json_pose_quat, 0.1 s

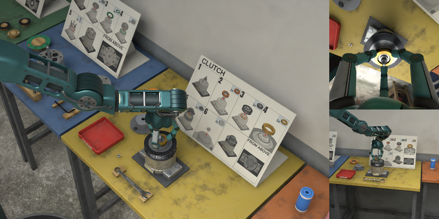R 570 44 962, 0 -1 -100, 58 -82 0, 40, tips 0 -28 152, 24 14 152, -24 14 152. Camera 442 -976 2177, 10 69 -72, 99 -14 0
{"arm": {"position": [0.570, 0.044, 0.962], "rotation": [0.003, 0.953, 0.302, 0.000], "gripper": 0.040, "thumb": [0.000, -0.028, 0.152], "index": [0.024, 0.014, 0.152], "middle": [-0.024, 0.014, 0.152]}}

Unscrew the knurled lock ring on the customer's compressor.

{"arm": {"position": [0.569, 0.044, 0.963], "rotation": [0.002, 0.929, 0.370, -0.004], "gripper": 0.025, "thumb": [0.000, -0.013, 0.146], "index": [0.005, 0.003, 0.143], "middle": [-0.004, 0.002, 0.143]}}
